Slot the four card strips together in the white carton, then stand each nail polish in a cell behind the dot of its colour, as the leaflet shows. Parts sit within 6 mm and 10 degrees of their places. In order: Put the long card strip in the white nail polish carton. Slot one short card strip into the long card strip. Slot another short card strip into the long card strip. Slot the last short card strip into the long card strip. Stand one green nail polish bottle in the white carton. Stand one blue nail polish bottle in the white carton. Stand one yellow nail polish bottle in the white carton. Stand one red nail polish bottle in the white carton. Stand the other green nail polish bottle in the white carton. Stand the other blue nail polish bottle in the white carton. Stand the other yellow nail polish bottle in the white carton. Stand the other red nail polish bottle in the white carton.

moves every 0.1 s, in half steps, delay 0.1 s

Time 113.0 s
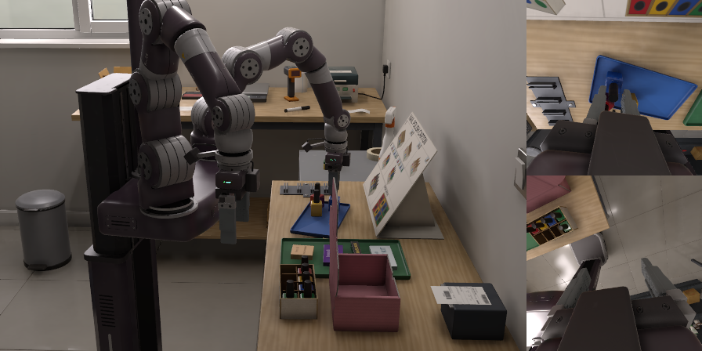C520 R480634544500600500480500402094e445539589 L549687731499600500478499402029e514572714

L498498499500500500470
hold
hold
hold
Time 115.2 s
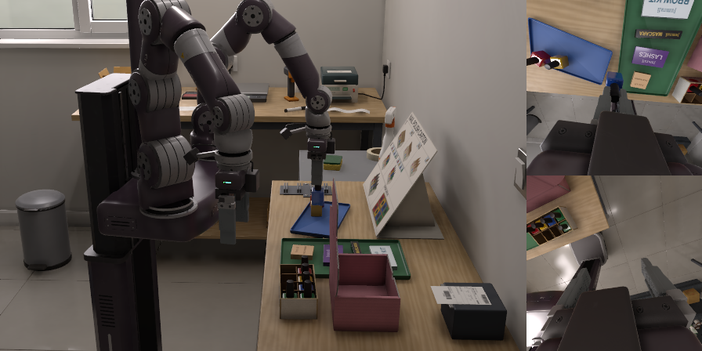C520 R480634544500600500480500402094e445539589 L529659671500600501487501401016e487547681

L458492394498494501500
L462502391498496501500
L467508389498496501500
L472510388498494501500
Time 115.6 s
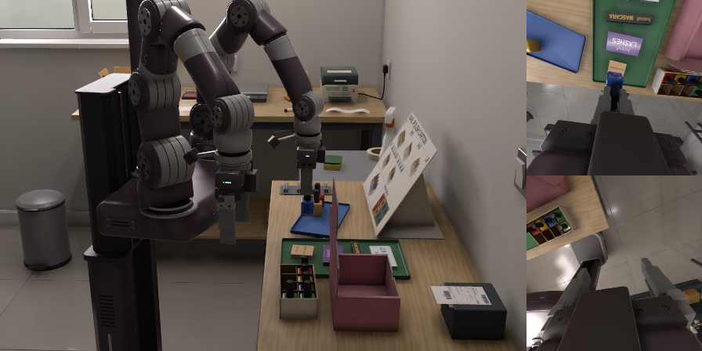C520 R480634544500600500480500402094e445539589 L521659649500600501490501401016e485547671

L472508388
L472508388496496501500
L474510387496494499500
L474510387498494499500
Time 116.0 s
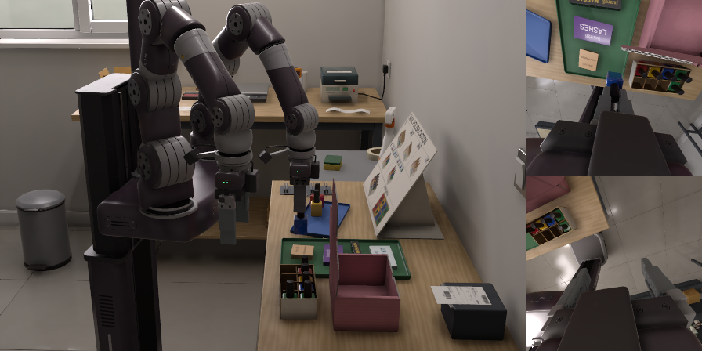C520 R480635544500600500480500402094e445539589 L516661628500600501493501400016e485550662

L474510387498496499500
L474510388498496501500
L475510399498496501500
L479510413496496499500
